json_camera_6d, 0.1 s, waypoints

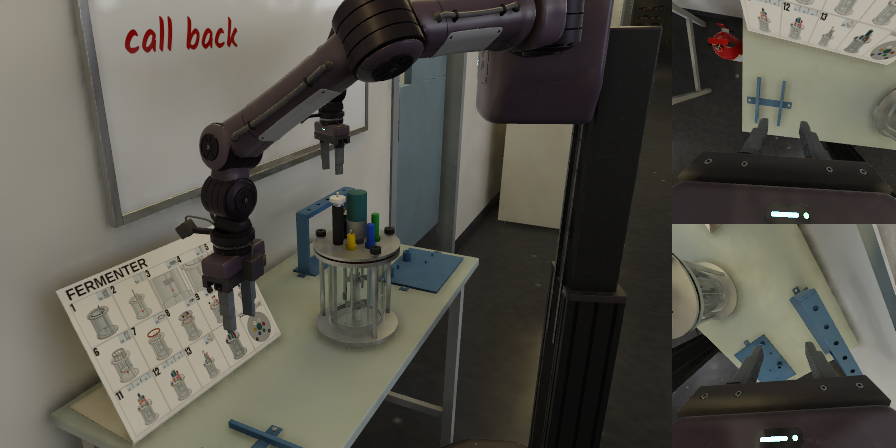R -10 -155 1480, 2 94 34, -52 -28 81, 60. L -161 152 902, 1 94 34, 43 -32 85, 44. Base. Camera 691, -2 -94 -34
{"right": {"position": [-0.010, -0.155, 1.480], "rotation": [-0.854, 0.191, -0.485, -0.520, -0.282, 0.806], "gripper": 0.060}, "left": {"position": [-0.161, 0.152, 0.902], "rotation": [-0.902, -0.137, 0.409, 0.431, -0.317, 0.845], "gripper": 0.044}, "base": [0.000, 0.000, 0.000]}

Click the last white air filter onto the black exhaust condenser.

{"right": {"position": [-0.011, -0.156, 1.494], "rotation": [-0.848, 0.192, -0.494, -0.530, -0.280, 0.801], "gripper": 0.060}, "left": {"position": [-0.160, 0.153, 0.902], "rotation": [-0.899, -0.132, 0.418, 0.438, -0.315, 0.842], "gripper": 0.044}, "base": [0.000, 0.000, 0.000]}
